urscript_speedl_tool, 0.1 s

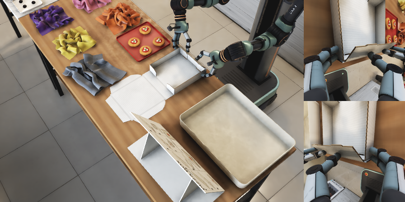R 131 1277 1210, 8 76 -64, -56 57 61, 71, tips 0 -42 145, 12 43 146, -12 48 146. L 219 1277 1088, -60 75 27, -40 -57 72, 72, tips 0 42 145, 12 -45 146, -12 -49 146. Base. Camera 2133, -2 82 56, 100 3 0

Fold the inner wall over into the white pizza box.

speedl(in_tool([0.018, 0.023, 0.002, -0.18, -0.72, -0.24]), a=5) # right
rq_move(143) # right
set_thumb([0.000, 0.000, 0.000]) # right
set_index([0.000, 0.009, 0.010]) # right
set_middle([0.000, 0.000, 0.000]) # right
speedl(in_tool([0.019, -0.029, 0.007, 0.22, -0.75, 0.23]), a=5) # left
rq_move(146) # left
set_thumb([0.000, 0.011, 0.000]) # left
set_index([0.000, 0.000, 0.000]) # left
set_middle([0.000, 0.000, 0.000]) # left
set_base([0.000, 0.000, 0.00])
